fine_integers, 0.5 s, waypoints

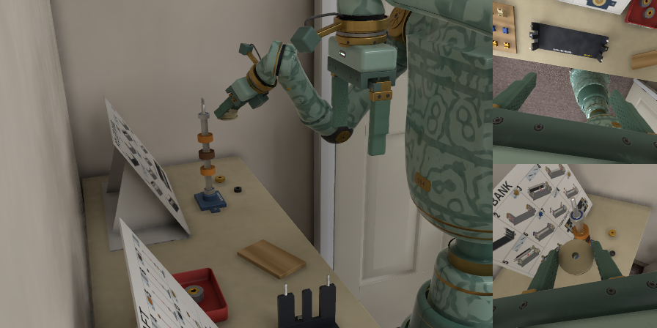R 480 -354 279, 49 -58 -65, -77 -64 -1, 50. L 420 278 419, 1 -1 -100, 1 -100 1, 110. Base. Camera 722 959 671, -20 -91 -37, -97 23 -4
47951,-35433,27918,23265,-11005,10841,5040,42025,27815,41904,31350,142,82,11000,0,0,0

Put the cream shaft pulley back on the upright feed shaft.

52330,-42326,33683,23589,-10371,11072,4155,42046,27818,41893,31350,138,91,11000,13,19,-1
